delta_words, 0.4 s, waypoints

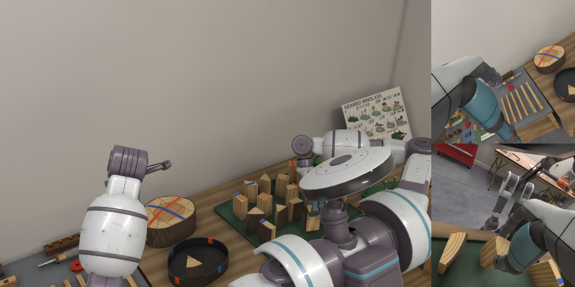R 374 1232 1541, 1 100 -2, 17 -2 -99, 38, tips 21 28 153, 30 86 154, 6 87 154. L -253 853 1064, 0 100 0, 52 0 -85, 119, tips 21 14 152, 30 -130 154, 6 -130 154. Base. Camera 1368, -1 52 86, 100 1 0

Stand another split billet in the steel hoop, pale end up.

R left 30 up 94 near 7 cw 3 close 15t501517496i500488497m500494498 L near 1 B500500500
